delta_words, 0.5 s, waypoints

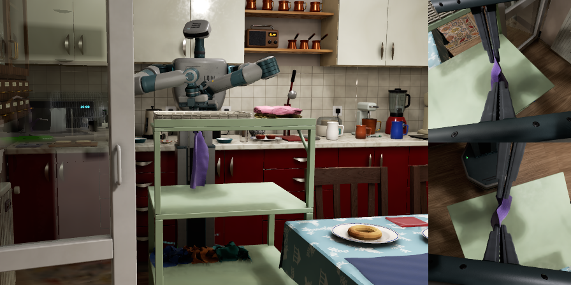R -84 213 2261, 9 99 13, 97 -5 -25, 3. L -66 215 2346, -12 76 -64, -97 5 24, 2. Base. Camera 1301, 0 12 99, 100 -1 0

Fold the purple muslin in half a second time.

R left 39 up 8 away 19 tipaway 3 cw 15 tipleft 1 close 2 L left 13 up 7 away 11 tipaway 2 cw 16 tipleft 2 close 2 B500500500
